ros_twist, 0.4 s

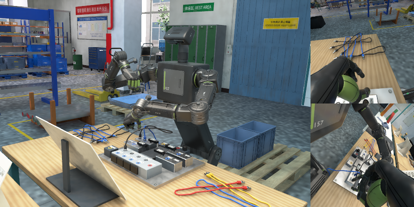R 300 -129 302, -1 0 -100, 0 100 0, 0, tips 17 40 106, 19 51 108, 7 44 68, -10 42 60, -22 41 55. L 350 -49 110, -48 -13 -87, -26 97 0, 15, tips 15 -26 124, 15 -69 126, 6 -43 74, -10 -40 66, -22 -38 59. Base. Camera 1358 1113 612, -69 -69 -23, -71 70 3

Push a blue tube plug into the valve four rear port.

right_twist: {linear: {x: -0.001, y: 0.000, z: -0.029}, angular: {x: 0.00, y: 0.00, z: 0.00}}
right_gripper: {position: 0.000}
right_thumb: {thumb_x: 0.000, thumb_y: 0.000, thumb_z: 0.000}
right_index: {index_x: 0.000, index_y: 0.000, index_z: 0.000}
right_middle: {middle_x: 0.000, middle_y: 0.000, middle_z: 0.000}
right_ring: {ring_x: 0.000, ring_y: 0.000, ring_z: 0.000}
right_little: {little_x: 0.000, little_y: 0.000, little_z: 0.000}
left_twist: {linear: {x: 0.000, y: 0.000, z: 0.000}, angular: {x: 0.00, y: 0.00, z: 0.00}}
left_gripper: {position: 0.015}
left_thumb: {thumb_x: 0.000, thumb_y: 0.000, thumb_z: 0.000}
left_index: {index_x: 0.000, index_y: 0.000, index_z: 0.000}
left_middle: {middle_x: 0.000, middle_y: 0.000, middle_z: 0.000}
left_ring: {ring_x: 0.000, ring_y: 0.000, ring_z: 0.000}
left_little: {little_x: 0.000, little_y: 0.000, little_z: 0.000}
cmd_vel: {linear: {x: 0.000, y: 0.000}, angular: {z: 0.000}}
